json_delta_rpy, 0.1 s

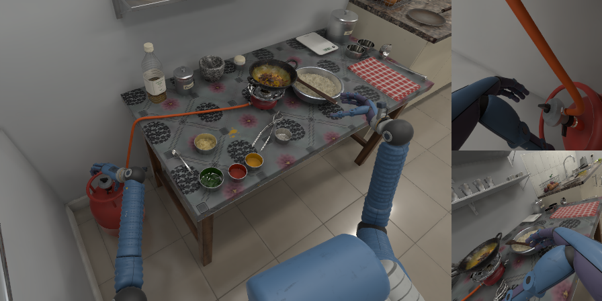R 597 -635 957, 85 39 -35, 41 -91 -2, 116, tips 15 -27 139, 23 111 142, 6 111 142, -11 112 137. L 1066 219 510, 29 42 -86, -83 -34 -45, 106, tips 15 19 141, 23 -102 142, 6 -101 142, -10 -103 138. Camera 188 191 1633, 51 -38 -77, -55 -83 5

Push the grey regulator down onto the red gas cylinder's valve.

{"left": {"position": {"x": -6.2, "y": -0.8, "z": 9.6}}}
